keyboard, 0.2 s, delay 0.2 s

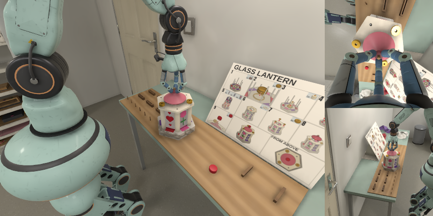R 28 302 553, -1 100 1, 96 0 28, 13, tips 0 -15 145, 13 8 144, -12 6 144. Base. Camera 513, -4 58 81, 100 7 0

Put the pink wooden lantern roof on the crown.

> x13 thumb 0 1 -1 index -1 0 -1 middle 1 0 0
